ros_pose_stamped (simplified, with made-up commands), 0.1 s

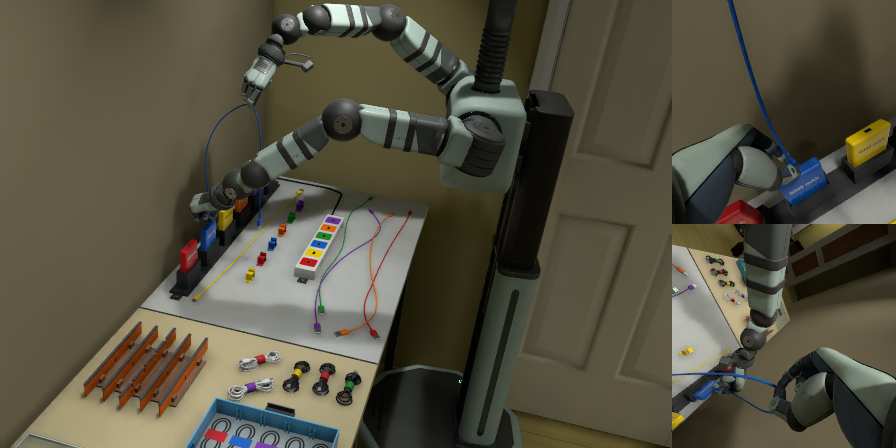R 600 109 411, 33 -4 -94, 12 99 0, 0, tips 15 34 91, 16 44 91, 5 38 53, -8 36 47. L 684 156 125, 0 -44 -90, -100 6 -3, 0, tips 13 -33 104, 13 -47 105, 5 -37 55, -9 -35 49. Base. Camera 252 1654 945, 7 -88 -46, -99 -12 10
right_pose: {position: {x: 0.6001, y: 0.1089, z: 0.4111}, orientation: {x: 0.060, y: 0.983, z: -0.011, w: 0.171}}
right_gripper: {position: 0.0000}
right_thumb: {thumb_x: 0.0147, thumb_y: 0.0337, thumb_z: 0.0907}
right_index: {index_x: 0.0158, index_y: 0.0442, index_z: 0.0915}
right_middle: {middle_x: 0.0054, middle_y: 0.0381, middle_z: 0.0527}
right_ring: {ring_x: -0.0083, ring_y: 0.0360, ring_z: 0.0469}
left_pose: {position: {x: 0.6838, y: 0.1558, z: 0.1245}, orientation: {x: 0.665, y: -0.712, z: 0.165, w: 0.157}}
left_gripper: {position: 0.0000}
left_thumb: {thumb_x: 0.0128, thumb_y: -0.0329, thumb_z: 0.1045}
left_index: {index_x: 0.0134, index_y: -0.0472, index_z: 0.1055}
left_middle: {middle_x: 0.0054, middle_y: -0.0366, middle_z: 0.0551}
left_ring: {ring_x: -0.0086, ring_y: -0.0351, ring_z: 0.0489}
base: {forward: 0.0000, left: 0.0000, turn_left: 0.000}

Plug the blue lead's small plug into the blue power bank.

right_pose: {position: {x: 0.6003, y: 0.1087, z: 0.4111}, orientation: {x: 0.060, y: 0.983, z: -0.011, w: 0.171}}
right_thumb: {thumb_x: 0.0155, thumb_y: 0.0401, thumb_z: 0.0870}
right_index: {index_x: 0.0167, index_y: 0.0382, index_z: 0.0878}
right_middle: {middle_x: 0.0054, middle_y: 0.0373, middle_z: 0.0534}
left_pose: {position: {x: 0.6838, y: 0.1557, z: 0.1237}, orientation: {x: 0.665, y: -0.712, z: 0.165, w: 0.157}}
left_thumb: {thumb_x: 0.0135, thumb_y: -0.0397, thumb_z: 0.1024}
left_index: {index_x: 0.0145, index_y: -0.0404, index_z: 0.1032}
left_middle: {middle_x: 0.0053, middle_y: -0.0365, middle_z: 0.0549}
left_ring: {ring_x: -0.0086, ring_y: -0.0351, ring_z: 0.0488}
base: {forward: -0.0001, left: 0.0000, turn_left: 0.000}
